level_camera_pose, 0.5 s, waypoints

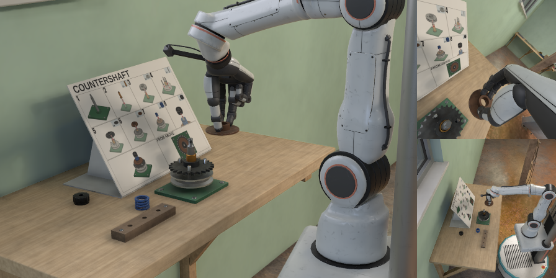R 26 484 1701, 0 100 1, 35 -1 94, 30, tips 21 41 176, 34 91 178, 9 92 178, -15 60 80, -31 59 72. Base. Camera 652, -1 30 95, 100 2 0
R506621675500600501535499594030t500500500i500500500m500500500r500500500l500500500 B500500500

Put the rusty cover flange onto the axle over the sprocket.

R486618662500600500533500594015t503530490i498486496m499485494r500501500l501500500
